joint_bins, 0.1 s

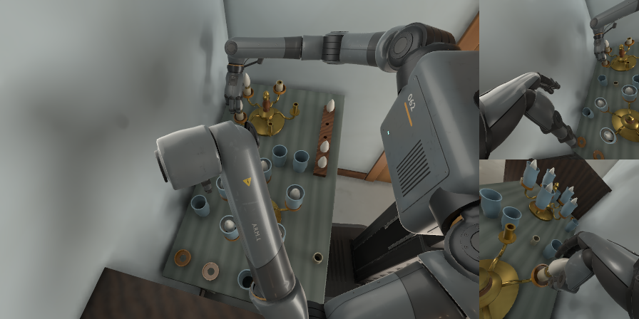R joints 23 52 -13 66 91 -84 -87, 534 -434 181, 1 -1 -100, 18 98 -1, 43, tips 17 17 123, 26 77 125, 6 76 124, -13 40 66. L joints 53 35 -22 114 65 -96 12, 558 48 524, 0 -1 -100, -62 78 -1, 96, tips 17 13 122, 29 -106 123, 6 -107 125, -13 -40 67. Torso joints 850. Base. Camera 394 319 1018, 12 -51 -86, -99 -9 -8

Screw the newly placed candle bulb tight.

125 129 130 131 128 130 131 80 128 133 128 127 123 128 128 123 128 128 128 128 128 128 128 129 128 128 128 255 128 128 128 128 128 128 128 128 128 128 128 128 128 128 128 128
